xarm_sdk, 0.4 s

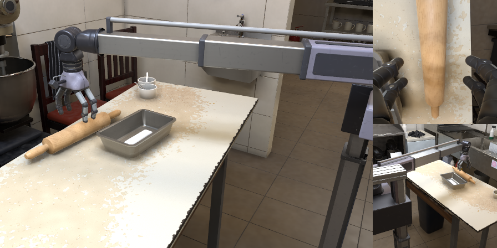R 375 -975 875, 0 0 -100, -4 -100 0, 94, tips 18 -55 146, 18 55 147, -18 55 147, -18 -55 146. Camera 1195 -129 1380, -80 -42 -43, -48 88 4
arm.set_servo_cartesian([374.6, -974.6, 875.4, 179.9, 0.1, -2.4])
arm.set_gripper_position(633)
arm.move_thumb(18.4, -55.0, 146.2)
arm.move_index(18.4, 55.0, 146.6)
arm.move_middle(-18.4, 55.3, 146.6)
arm.move_ring(-18.4, -54.9, 146.4)

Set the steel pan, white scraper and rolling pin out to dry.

arm.set_servo_cartesian([374.5, -974.6, 844.7, 179.9, 0.1, -2.4])
arm.set_gripper_position(636)
arm.move_thumb(18.4, -54.9, 146.2)
arm.move_index(18.4, 55.1, 146.5)
arm.move_middle(-18.4, 55.0, 146.4)
arm.move_ring(-18.4, -55.1, 146.3)
